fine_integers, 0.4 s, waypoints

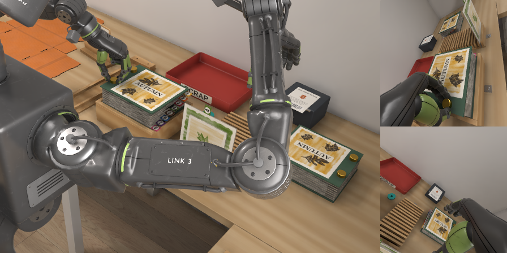R 448 -355 1105, 0 1 -100, 100 -1 0, 96, tips 15 -12 123, 21 106 124, 4 106 125, -13 107 122, -28 104 102. L 425 78 913, 1 1 -100, -62 78 0, 13, tips 12 -32 124, 24 -60 125, 7 -60 126, -10 -40 64, -21 -39 58. Base. Camera -381 -715 1632, 66 43 -62, 59 -80 7
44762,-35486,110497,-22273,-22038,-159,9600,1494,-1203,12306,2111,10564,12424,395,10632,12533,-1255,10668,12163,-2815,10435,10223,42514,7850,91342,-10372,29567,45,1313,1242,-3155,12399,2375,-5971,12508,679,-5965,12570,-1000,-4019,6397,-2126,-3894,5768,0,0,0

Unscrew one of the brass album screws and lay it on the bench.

44789,-35468,110479,-22272,-22033,-163,9600,1492,-1200,12307,2112,10562,12425,393,10631,12533,-1256,10666,12164,-2816,10434,10224,42515,7748,91207,-20532,23758,-2,38,1905,-4878,11843,2265,-5268,12255,584,-5034,12197,-995,-4017,5975,-2023,-3956,5496,-13,2,1
